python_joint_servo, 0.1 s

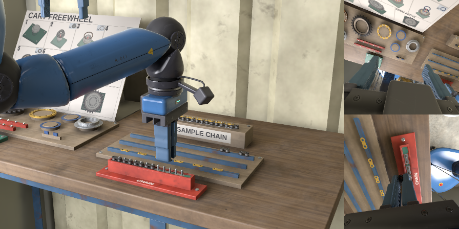R joints 34 -1 103 0 -101 -114, 372 -411 63, 1 -1 -100, -99 17 -1, 10. L joints -28 50 65 0 -115 28, 616 -67 294, 0 0 -100, 0 -100 0, 94. Torso joints 806. Base. Camera -433 -676 420, 91 29 -31, 30 -95 0
right.servo_j([0.588, -0.018, 1.798, 0.001, -1.770, -1.991])
right.gripper.move(0.010)
left.servo_j([-0.485, 0.878, 1.129, 0.000, -2.008, 0.486])
left.gripper.move(0.094)
torso.move(0.806)
base.move(0.000, 0.000, 0.000)

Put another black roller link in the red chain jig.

right.servo_j([0.603, -0.055, 1.827, -0.001, -1.767, -2.005])
right.gripper.move(0.006)
left.servo_j([-0.486, 0.880, 1.124, 0.000, -2.005, 0.486])
